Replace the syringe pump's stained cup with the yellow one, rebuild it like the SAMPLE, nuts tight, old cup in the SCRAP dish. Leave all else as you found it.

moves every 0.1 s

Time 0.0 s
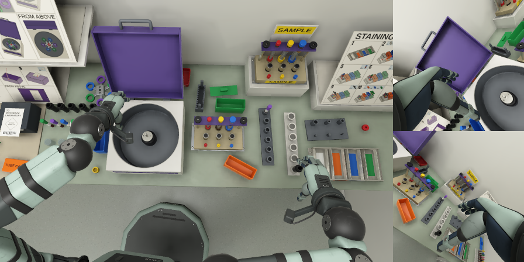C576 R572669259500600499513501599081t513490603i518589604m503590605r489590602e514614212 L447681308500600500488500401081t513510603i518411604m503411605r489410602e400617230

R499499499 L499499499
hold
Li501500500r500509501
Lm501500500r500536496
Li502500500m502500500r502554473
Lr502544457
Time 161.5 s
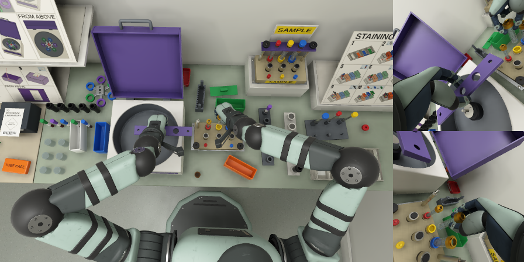C576 R525721316500600501458499591008t512530605i521550606m505550605r492536547e587636263 L474706302500600500499500400027t513482605i520442605m506442605r492464546e426629238

R500522498500502500500
R501510499
R501503498
hold
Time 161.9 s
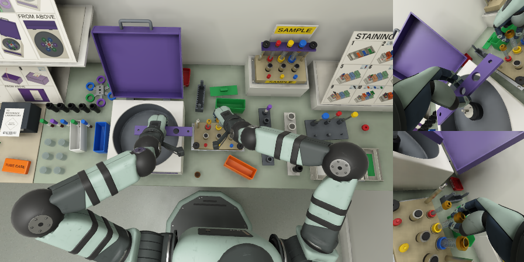C576 R525727316500600501460499591008t512530605i521550606m505550605r492536547e585639265 L474706302500600500499500400027t513482605i520442605m506442605r492464546e426629238

R501499499
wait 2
R501499499
R502499499
hold
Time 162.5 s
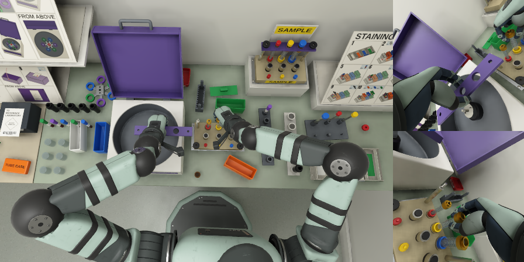C576 R525727316500600501459499591008t512530605i521550606m505550605r492536547e585639265 L474706302500600500499500400027t513482605i520442605m506442605r492464546e426629238

hold
Rt503511497i497491497
hold
R502500498500500502500
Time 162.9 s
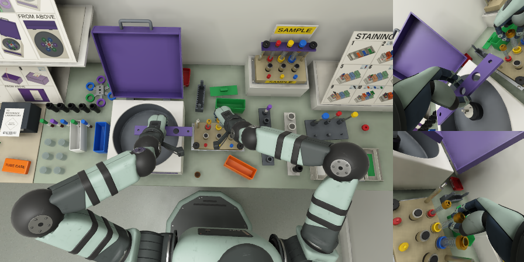C576 R525727316500600501459499591009t512529605i520550606m505549605r492536547e586639265 L474706302500600500499500400027t513482605i520442605m506442605r492464546e426629238

R504500497500501505500
R504501496500501506500
R503502497 Li498509497m499508497
R501503499
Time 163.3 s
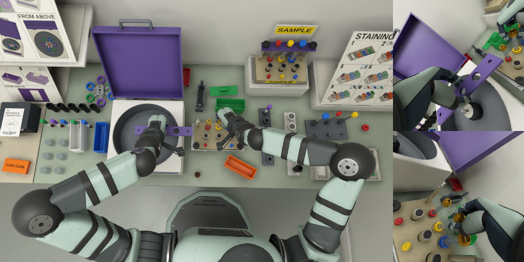C576 R526728315494600501460497592009t513529605i520550606m505549604r492536547e590640265 L474706302500600500499500400027t513482605i520442605m505442605r492464546e426629238

R500503499
R500503499
hold
R501500499
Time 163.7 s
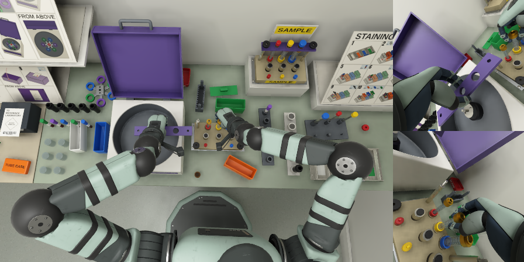C576 R526730315494600501460497592009t513529605i520550606m505549604r492536547e589641266 L474706302500600500499500400027t513482605i519442605m505442605r492464546e426629238

hold
hold
Rt503512496m500497500
R501502499
R501506498
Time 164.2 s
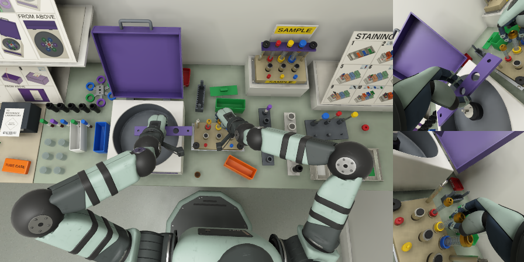C576 R526730315494600501460497592009t513529605i520550606m505549605r492536547e589641266 L474706302500600500499500400027t513482605i519442605m505442605r492464546e426629238

R500507498
hold
hold
R501499499
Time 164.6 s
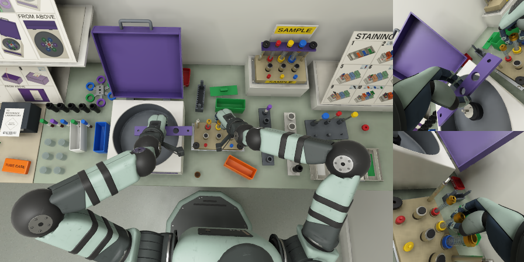C576 R526732315494600501460497592009t513529605i520550606m505549606r492536547e589642267 L474706302500600500499500400027t513482605i519442605m505442605r492464546e426629238

hold
Rt501506498i499495498m500498499
Rt499500500i500499500m500499500
Rt500499500i500501500m500501500
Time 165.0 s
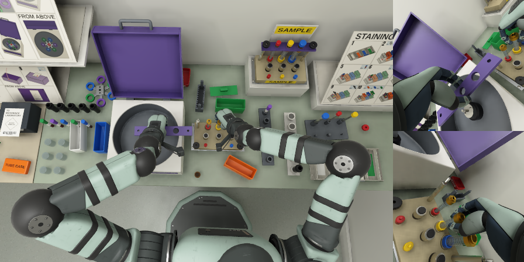C576 R526732315494600501460497592010t513528605i520551606m505549605r492536547e589642267 L474706302500600500499500400027t513482605i519442605m505442605r492464546e426629238

Ri500501500
Rt501500500i500501500m500502500
Rt500499500i500501500m500502500
Rt500495500i499505500m500506500 Lt501482495i500508498m500508498
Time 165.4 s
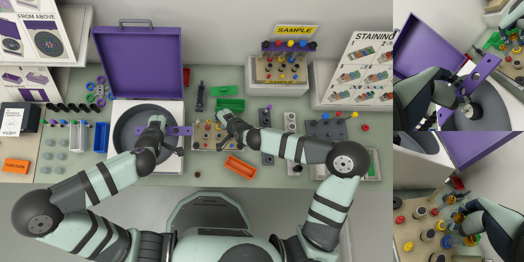C576 R526732315494600501460497592013t513527605i520552606m505551606r492536547e589642267 L474706302500600500499500400027t513482605i519442605m505442605r492464546e426629238

Rt500493499i500508499m500508499r500499504
Rt500491499i500509499m500509499
Ri500506500m500506500r500499504
Ri500502500r500499504
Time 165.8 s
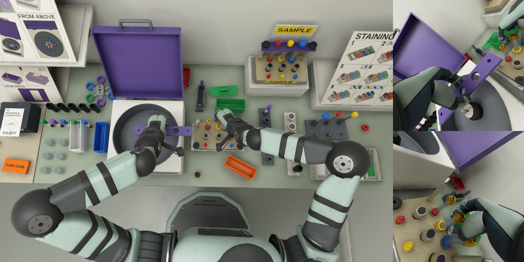C576 R526732315494600501460497592030t513518604i520561605m505560605r492535551e589642267 L474706302500600500499500400027t512481604i520442605m505442606r492464546e426629238

Rt500499500r500499504
R501496499
R501489499r500500502
R500480499
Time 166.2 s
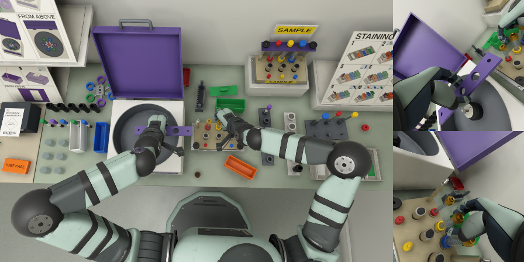C576 R526730315494600501460497592032t513517604i520561605m505561605r492534555e589641266 L474706302500600500499500400027t512481604i520442605m505442606r492464546e426629238

R500474499
R506473497
R515476494500499499500
R526480490e526492483
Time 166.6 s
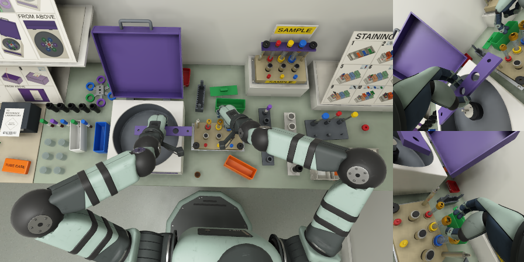C576 R529719314494600501460497592032t513517604i520561605m505561605r492534555e593635261 L474706302501600500499500400027t512481604i520442605m505442606r492464546e426629238

R538482487500500499500e536494479
R547483484500500499500e541496473
R550485483500500498500e542498470
R550489482499500498500e542503468
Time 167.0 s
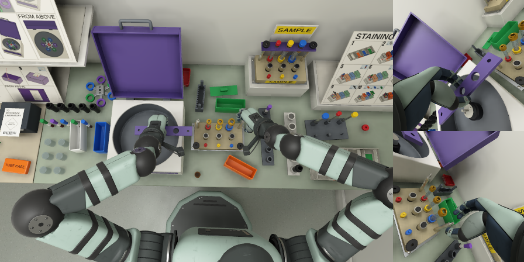C576 R547712308496600501460497591032t513517604i520561605m505561605r492534555e610633249 L474706302500600500499500400027t512481604i520442605m505442606r492464546e426629238

R550491483499500498500e540508467
R549494483500500498500e538512467
R545498484500500498500e534515469
R536503487
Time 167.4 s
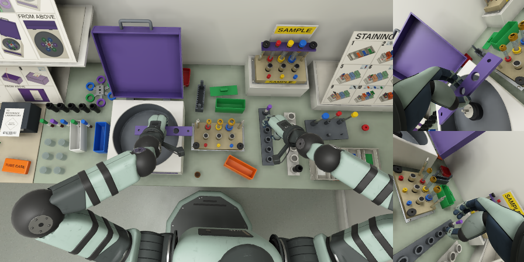C576 R568710301498600501460499591032t513517604i520561605m505561605r492534555e628638235 L474706302500600500499500400027t512481604i520442605m505442606r492464546e426629238

R524507492
R512506496500500499500
R504503498
hold
